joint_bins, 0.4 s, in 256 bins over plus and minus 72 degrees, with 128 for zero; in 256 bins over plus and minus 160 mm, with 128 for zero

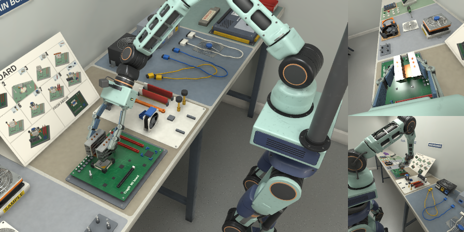R joints 5 51 33 98 44 30 67, 520 376 126, 1 74 -67, 100 -1 -1, 69. Torso joints 425. Base. Camera -66 1013 1008, 34 -65 -68, -88 -47 2

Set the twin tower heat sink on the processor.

127 133 129 128 128 124 124 103 128 128 128 128
